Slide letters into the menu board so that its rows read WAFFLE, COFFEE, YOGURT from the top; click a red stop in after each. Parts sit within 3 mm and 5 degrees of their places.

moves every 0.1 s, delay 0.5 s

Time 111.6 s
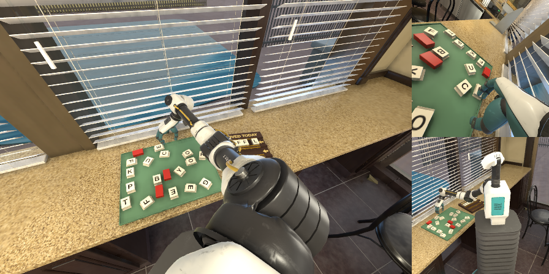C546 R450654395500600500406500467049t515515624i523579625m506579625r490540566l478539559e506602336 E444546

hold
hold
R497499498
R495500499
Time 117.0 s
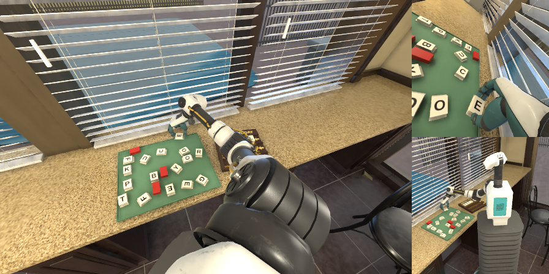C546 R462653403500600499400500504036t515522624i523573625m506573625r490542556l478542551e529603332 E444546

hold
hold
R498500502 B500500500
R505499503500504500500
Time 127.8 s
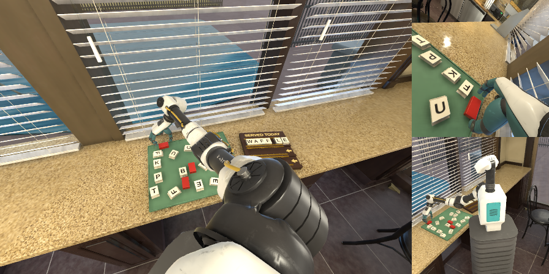C546 R441656394500600500405500469061t515509624i524585626m506585625r490540566l478539559e499602334 E444546

R501500499
hold
hold
hold
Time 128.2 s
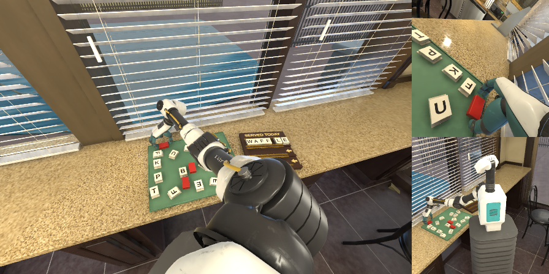C546 R440661394500600500405500469061t515509624i524585626m506585625r490540566l478539559e497601334 E444546

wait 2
R502497498
hold
R501498498
R500498498
hold
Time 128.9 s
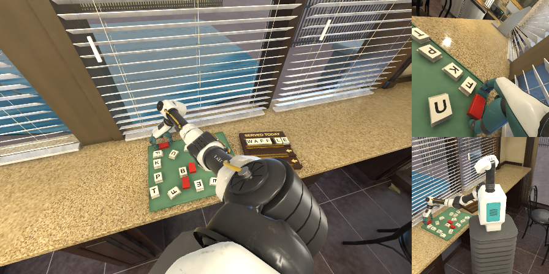C546 R440661394500600500405500469061t515509624i524585626m506585625r490540566l478539559e496601334 E444546

Rt500512500i500489500m500488500
hold
Rt500510500i500490500m500495500
Rt500503499i500498499
Rt501511499i499495499m500495499r500500498l500501498
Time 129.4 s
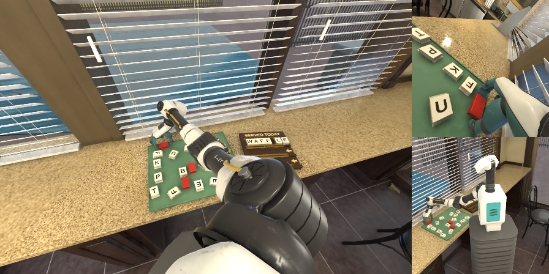C546 R440661394500600500405500469061t515509624i524585626m506585625r490540566l478539559e497601334 E444546

Rt502519497i499492499m499491498r500500497l501500497
R501494498t502521496i499490498m499490497l501501497
R501487498t502522496i499488498m500489497r500500497l501501498
R502479500500502500500r500500497l501500498
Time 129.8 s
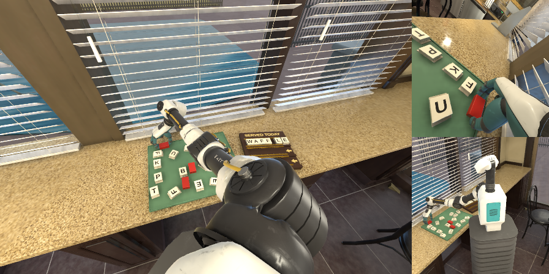C546 R440661394500600500405500469049t514514625i524577626m507578626r490540566l478539559e497601334 E444546

R505473501500504500500m500489497r500500497l500500498
R512476505500508500500r500500497l500500498
R521485512500514500500
R527494517500518501500r500501497l500501498
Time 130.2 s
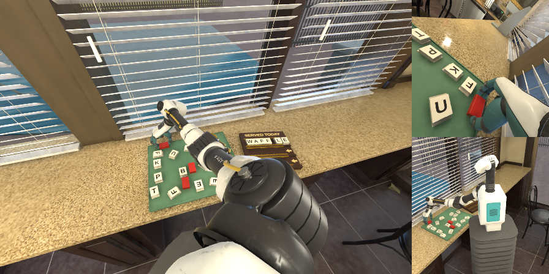C546 R441660394500600500405500469047t515515624i524577625m506577625r490540563l479540556e498601334 E444546

R530498518500519501500
R525500514500516500500
R516500509500511500500t501521496r499501499l500501499
R507499503
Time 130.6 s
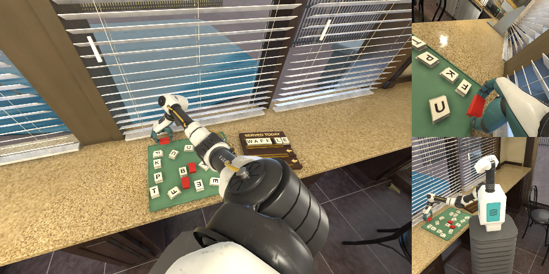C546 R445652397500600500402500479047t515515624i524577625m507577625r491540559l479540554e505603335 E444546

hold
R500498499501500500500r500502499
hold
hold
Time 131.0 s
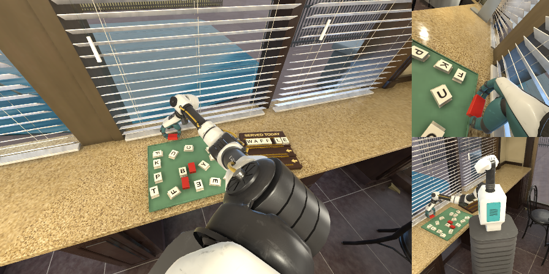C546 R454652403499600500400499500047t515515624i524577625m507577625r490541557l479541552e515603335 E444546

B500500499
B499499492
B496496480
B492493465
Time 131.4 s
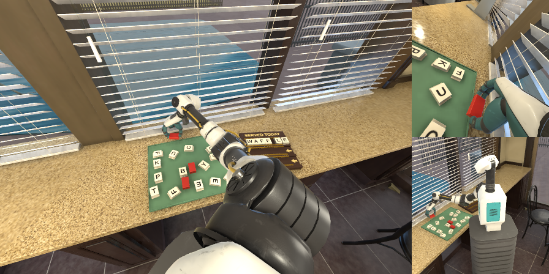C546 R454652403499600500400499501047t515515624i524577625m507577625r490543556l478542551e516604335 E444546

B489490451
B487488439
B485487432
B484486426
B484486424
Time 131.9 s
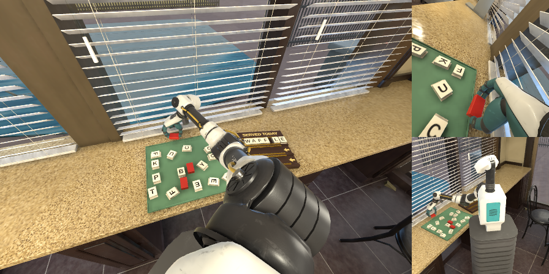C546 R455652403500600500400500501047t515515624i524577625m507577625r490543556l478542551e520604335 E444546

R499497497 B484486427
B485487431
B487489439
B489491449
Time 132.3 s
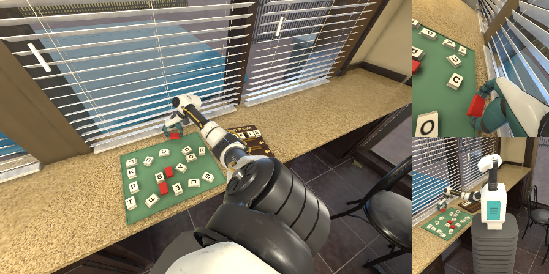C546 R455652403499600500400499501047t515515624i524577625m507577625r490543556l478542551e521604334 E444546

B492493462
B495495477
R499499499500500499500
hold
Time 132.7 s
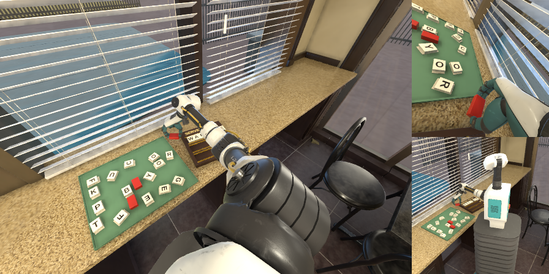C546 R454652403499600500400499501047t515515624i524577625m507577625r490543556l478542551e519604334 E444546

hold
R499498499
hold
hold
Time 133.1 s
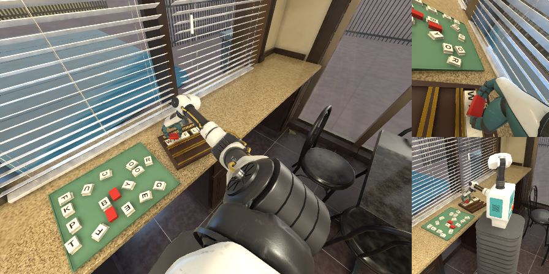C546 R454652403499600500400499501047t515515624i524577625m507577625r490543556l478542551e516604335 E444546

hold
hold
hold
R506497503500504500500
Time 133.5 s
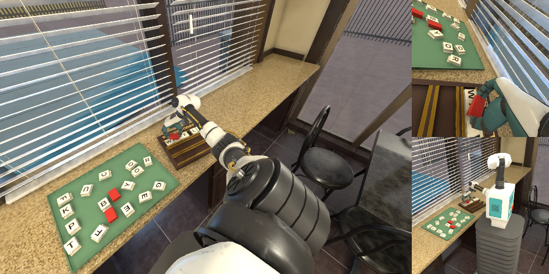C546 R454652403500600500400500501047t515515624i524577625m507577625r490543556l478542551e516604335 E444546

R515496508500510500500
R528495516500518500500
R538496522500525500500
R547496529500531500500
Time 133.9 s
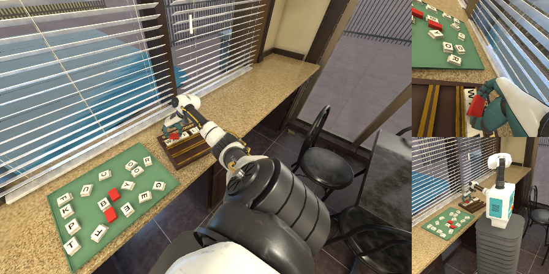C546 R454652403500600500400500501047t515515624i524577625m507577625r490543556l478542551e516604335 E444546

R551498533501535500500
R553499535501536500500
R552501533500535500500
R547502530500532500500
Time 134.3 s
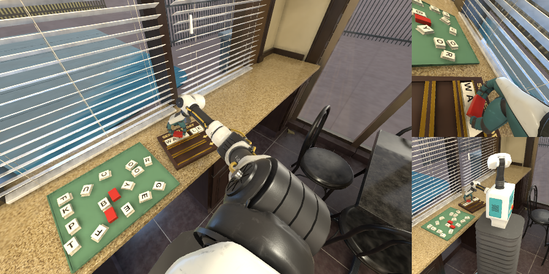C546 R464651409500600500402500522047t515515624i524577625m507577625r490543556l478542551e525602335 E444546

R540504525501528500500
R527504517501520499500
R516503510500512499500
R506500503
